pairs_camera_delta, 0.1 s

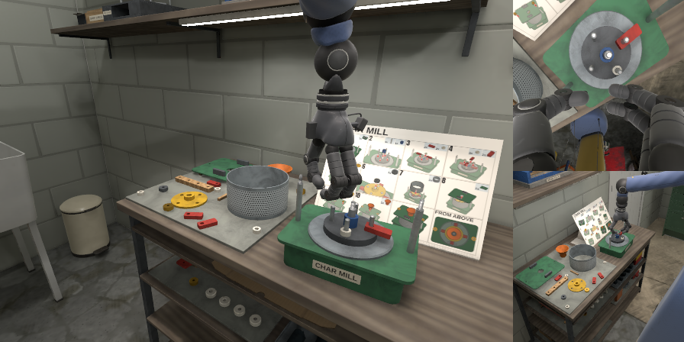R 147 45 612, 1 94 35, 30 33 -90, 28, tips 0 -26 158, 15 25 160, -15 24 160. Base. Camera 433, 1 -94 -35

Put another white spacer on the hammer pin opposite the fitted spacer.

position x=-28 y=-29 z=+13 rotation rx=+0.5 ry=+13.3 rz=+6.0 grip=+1 thumb thumb_x=+0 thumb_y=+0 thumb_z=+0 index index_x=+0 index_y=+1 index_z=+0 middle middle_x=+0 middle_y=+0 middle_z=+0
